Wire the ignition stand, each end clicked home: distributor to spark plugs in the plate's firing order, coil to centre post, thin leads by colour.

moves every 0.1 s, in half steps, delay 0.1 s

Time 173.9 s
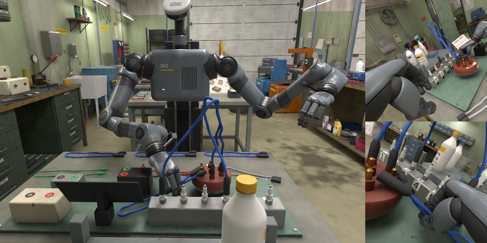C516 R496607423528595484534474410000t516542623i524550625m506546623r487541563e417574522 L608562461460591486551534579024t517473624i525433624m506433624r487460567e603570552

Rr500500497
Rr500500497
hold
Rr500501497
hold
hold
Rr500501499
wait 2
Rr500501500
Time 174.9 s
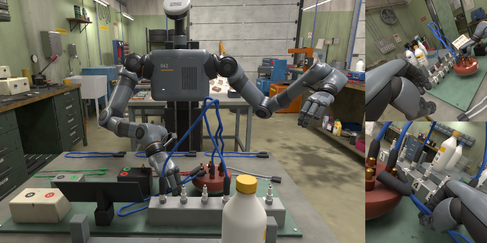C516 R496607423528595484534474410000t516542623i524549625m506546623r486543557e417574522 L608562461460591486551534579024t517473624i525433624m506433624r487460567e603570552

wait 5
R496484503
R491458508
R489438515
R487434517502500502500
R485434517503502505500
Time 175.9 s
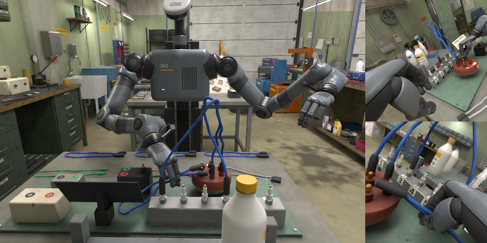C516 R495597425528595484534474410000t516542623i524549625m506546623r486543557e414573522 L608562461460591487551534579024t517473624i525433624m506433624r487460567e603570552

R488434521506502507500
R490436522506502511500
R491434524509504512500
R491436524509504512500
R491436526509504514500e495468466
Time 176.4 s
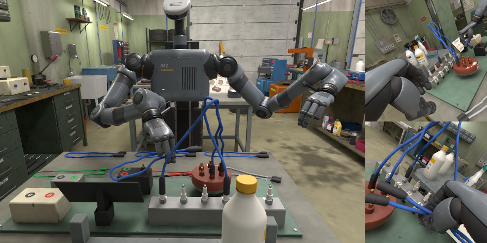C516 R491580431519598488533482407000t516542623i524549625m506546623r486543557e411568518 L608562461460591487551534579024t517473624i525433624m506433624r487460567e603570552

R491436526512504516500
R491436526512504516500
R491438526512506516500
R493438526510506516500
R494450520509504512500
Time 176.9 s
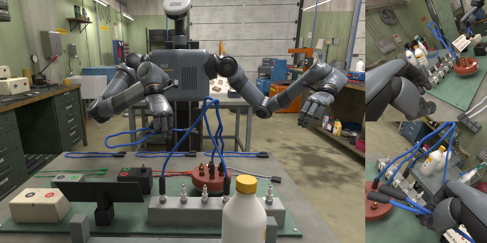C516 R488563438504600497530496405000t516542623i524549625m506546623r486543557e411560509 L608562461460591486551534579024t517473624i525433624m506433624r487460567e603570552

R498476511
hold
hold
hold
hold
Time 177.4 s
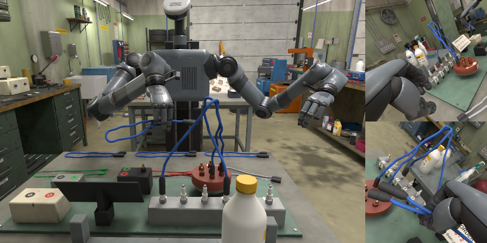C516 R487559440500600500529500404000t516542623i524549625m506546623r486543557e413556505 L608562461460591487551534579024t517473624i525433624m506433624r487460567e603570552

hold
hold
hold
hold
hold
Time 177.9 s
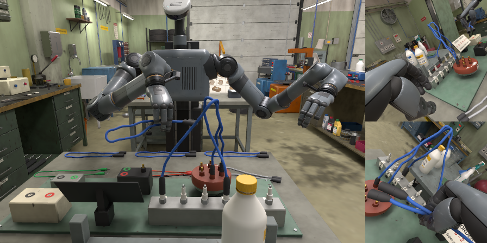C516 R487559440500600500529500404000t516542623i524549625m506546623r486543557e413556505 L608562461460591486551534579024t517473624i525433624m506433624r487460567e603570552

hold
hold
hold
Re496492503 L500502500e496494503
R500500500e493486508 Le493486506
Re494482511 Le489480508
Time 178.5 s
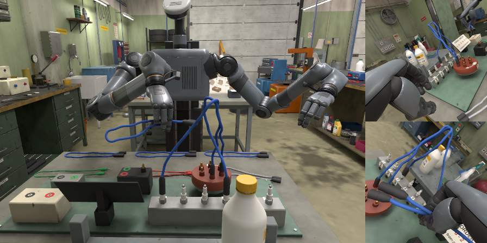C516 R487559440500600500529500404000t516542623i524549625m506546623r486543557e412556505 L608562461460591486551534579024t517473624i525433624m506433624r487460567e602569552

R498502500e495480515 Le489476508
Re495478515 Le488474509
Re495476515 Le488472509
R500500500e495476513 L500500500e489472508
Re497478513 L498500500e491474506
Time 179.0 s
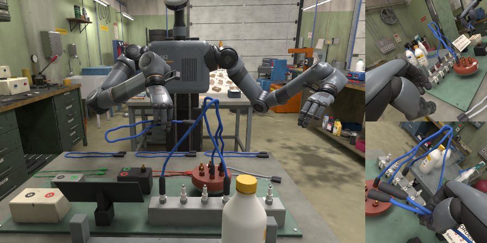C516 R487559440500600500529500404000t516542623i524549625m506546623r486543557e411550508 L608562461460591486551534579024t517473624i525433624m506433624r487460567e600563554

R500498500e498482511 L498500500e491480504
Re497486507 L500498500e495484503
hold
hold
hold
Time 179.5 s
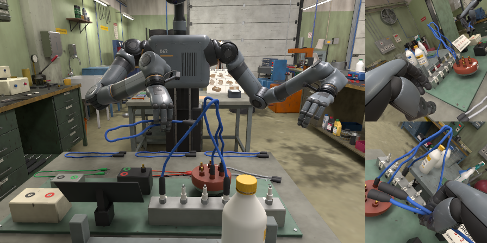C516 R487559440500600500529500404000t516542623i524549625m506546623r486543557e410546511 L608562461460591487551534579024t517473624i525433624m506433624r487460567e598558555

hold
hold
hold
hold
R477506529498506502500
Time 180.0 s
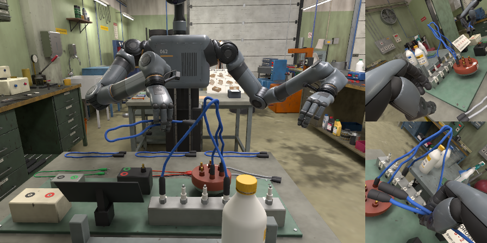C516 R487559440500600500529500404000t516542623i524549625m506546623r486543557e410546511 L608562461460591487551534579024t517473624i525433624m506433624r487460567e598558555

R457512558499512504500
R447512570499512506500
R445512571499512506500
R447514570501514504500
R449516570501514504500
